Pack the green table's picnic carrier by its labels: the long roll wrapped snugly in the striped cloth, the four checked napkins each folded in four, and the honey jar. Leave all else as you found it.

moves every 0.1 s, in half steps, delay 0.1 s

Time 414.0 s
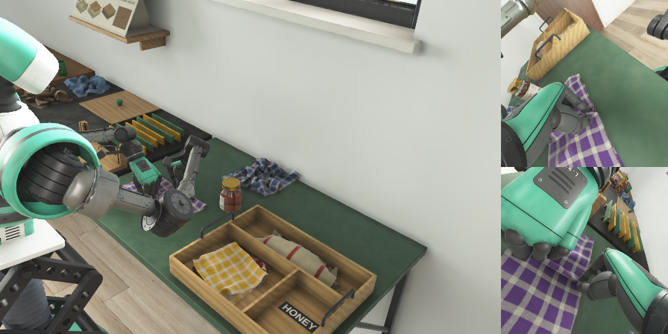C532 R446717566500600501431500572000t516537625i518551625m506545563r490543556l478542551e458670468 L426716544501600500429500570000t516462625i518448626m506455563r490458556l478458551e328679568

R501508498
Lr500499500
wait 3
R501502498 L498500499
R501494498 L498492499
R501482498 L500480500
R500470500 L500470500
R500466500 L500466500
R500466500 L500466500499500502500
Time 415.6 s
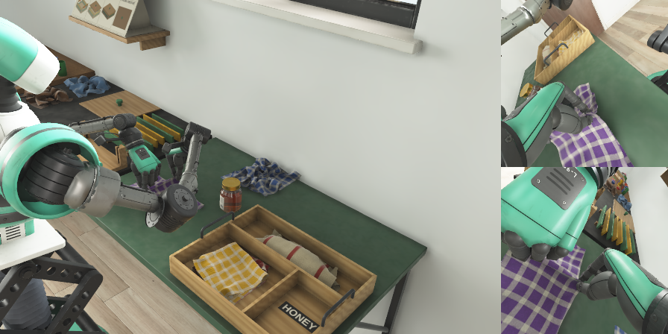C532 R447705566500600499432501573000t516537625i518551625m506545563r490543556l478542551e460667468 L426705544500600500429500570000t516462625i518448626m506455563r490457556l478458551e330677570

hold
hold
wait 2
R498488499 L498488499
R499474497 L498474499500502500500
R499460497 L500460500
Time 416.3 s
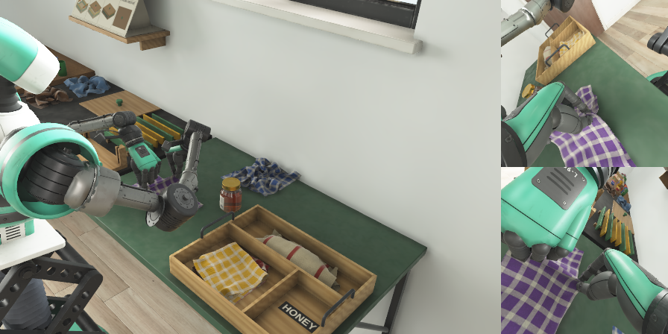C532 R446704566500600499431500573000t516537625i518551625m506545563r490543556l478542551e461667469 L426703544500600499429500570000t516462625i518448626m506455563r490457556l478458551e330676571

R499452497 L500450500
R498446499 L498444499
R499444497 L498444499
R498444496 L498444499
R496444495 L498444496
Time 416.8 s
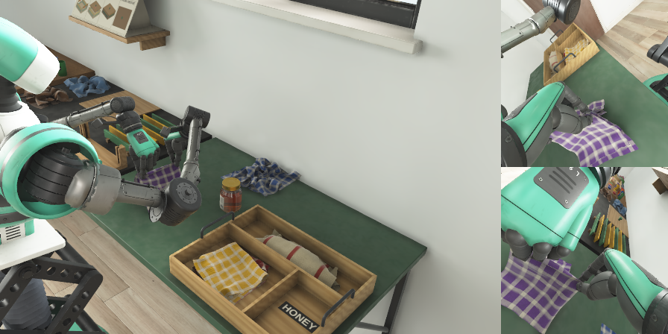C532 R446691566500600500431500573000t516537625i518551625m506545563r490543556l478542551e463663470 L426690544500600500429500571000t516462625i518448626m506455563r490457556l478458551e333673573

R495444494 L496444495
R492444494 L495444494
R493446493 L493446493
R491446492 L490446490
R490446490 L488446489
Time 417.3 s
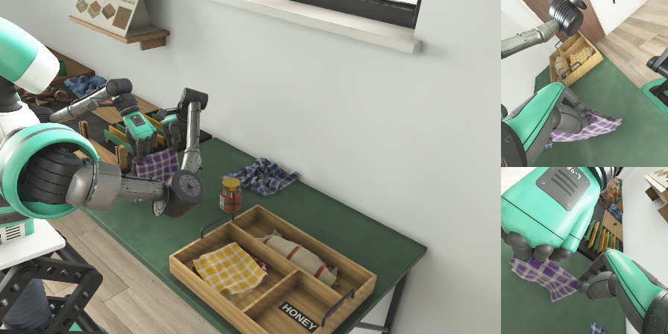C532 R445676564500600499431501573000t516537625i518551625m506545563r490543556l478542551e465658471 L424675542500600500429500570000t516462625i518448626m506455563r490457556l478458551e338668576

R486446488 L489446488
R484448484502500501500e511480498 L486450485
R482452480 L482450480
R479454478 L479454478
R475454476 L477456474
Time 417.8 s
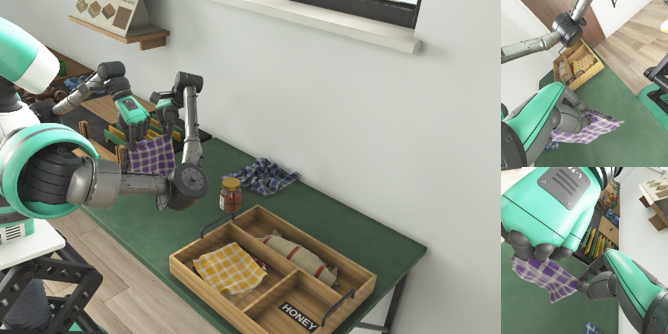C532 R441663560500600500431500573000t516537625i518551625m506545563r490543556l478542551e467653471 L421662539500600500429500570000t516462625i518448626m506455563r490457556l478458551e342663578

R474458475 L474458475
R474460475 L475460473
R479468478 L479468478
R484478484 L484478484
R491490492 L491488492
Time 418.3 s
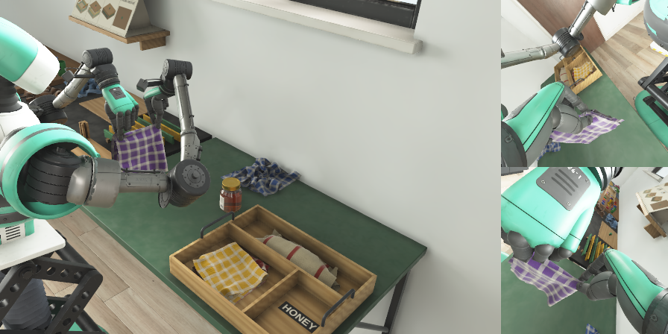C532 R435653555500600500431500573000t516537625i518551625m506545563r490543556l478542551e469650471 L415652533500600500429500570000t516462625i518448626m506455563r490457556l478458551e345660580

hold
hold
hold
hold
hold
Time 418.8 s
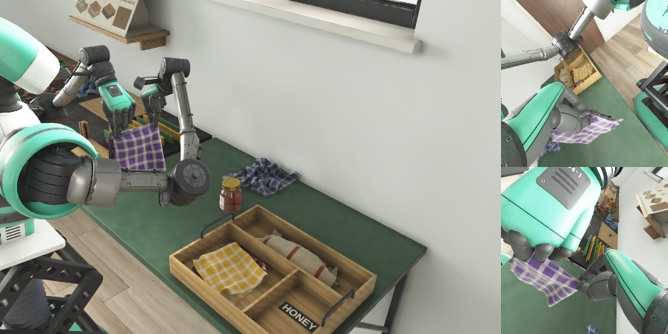C532 R434651553500600500431500573000t516537625i518551625m506545563r490543556l478542551e469650471 L413650531500600500429500570000t516462625i518448626m506455563r490457556l478458551e345659580

hold
hold
hold
hold
hold
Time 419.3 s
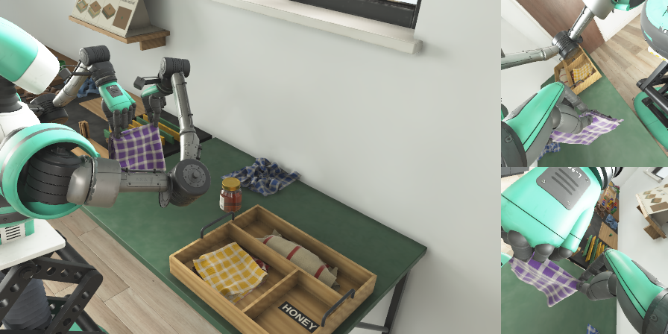C532 R434651553500600500431500573000t516537625i518551625m506545563r490543556l478542551e469650471 L413650531500600500429500570000t516462625i518448626m506455563r490457556l478458551e345659580

hold
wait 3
B500499500
B500494500
B500486500
B500476500
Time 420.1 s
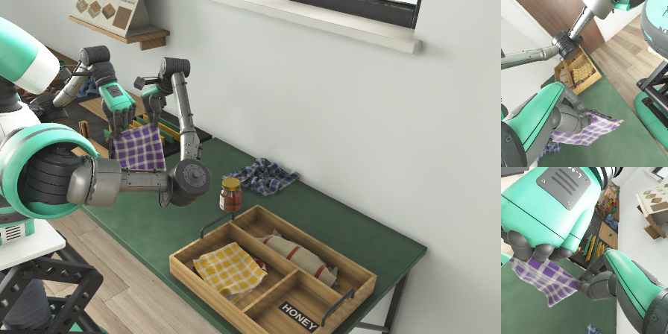C532 R434651552500600500431500573000t516537625i518551625m506545563r490543556l478542551e469650470 L414650531500600499429500570000t516462625i518448626m506455563r490457556l478458551e346659580

B500467500
B500458501
R503498495 B501451501
B501445501
B500441500
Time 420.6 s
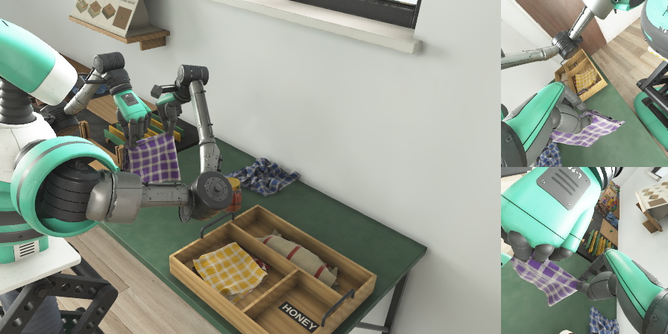C532 R449651538500600500431500573000t516537625i518551625m506545563r490543556l478542551e483650457 L429650516500600500429500570000t516462625i518448626m506455563r490457556l478458551e359659566

B500439500
B500437500
B501437501
B500439501
B500444501
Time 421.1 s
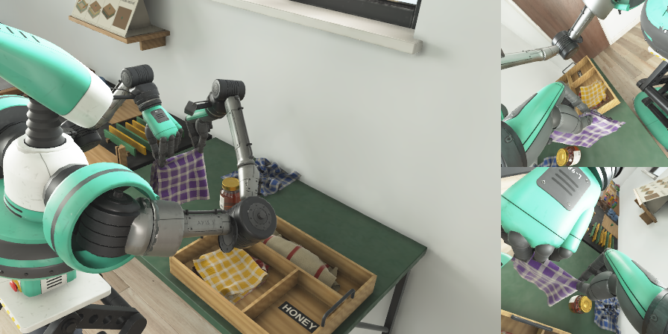C532 R473651514500600500431500573000t516537625i518551625m506545563r490543556l478542551e506650435 L453650493500600500429500570000t516462625i518448626m506455563r490457556l478458551e382659544

B500449500
B501455500
B500462500
B500470501
B500479500
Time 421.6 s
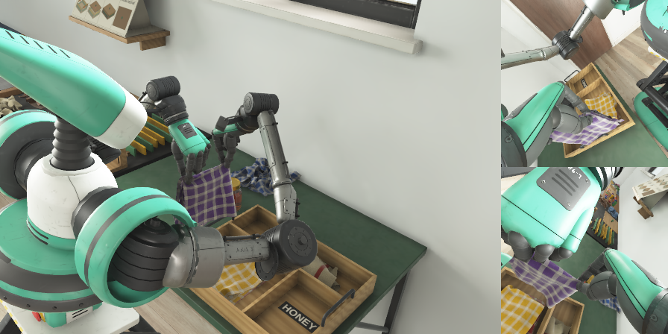C532 R491651497500600500431499572000t516537625i518551625m506545563r490543556l478542551e525650417 L471650475499600500429500570000t516462625i518448626m506455563r490457556l478458551e400659526

B500489500
hold
hold
hold
hold
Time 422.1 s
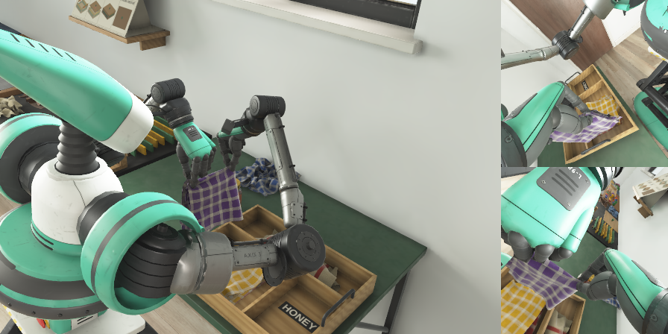C532 R493651495500600500431500572000t516537625i518551625m506545563r490543556l478542551e529650413 L473650473500600500429500570000t516462625i518448626m506455563r490457556l478458551e404659522

hold
hold
hold
hold
hold
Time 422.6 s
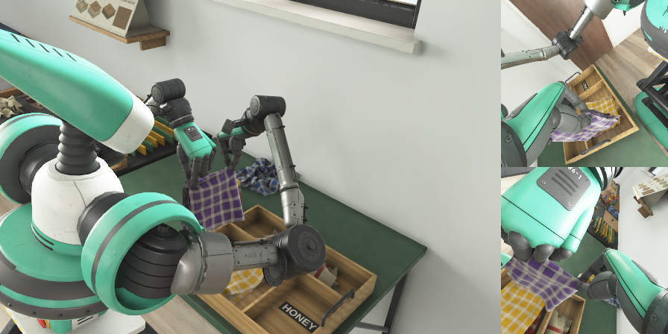C532 R493651495500600500431500572000t516537625i518551625m506545563r490543556l478542551e529650413 L473650473500600500429500570000t516462625i518448626m506455563r490457556l478458551e404659522

hold
hold
hold
hold
hold
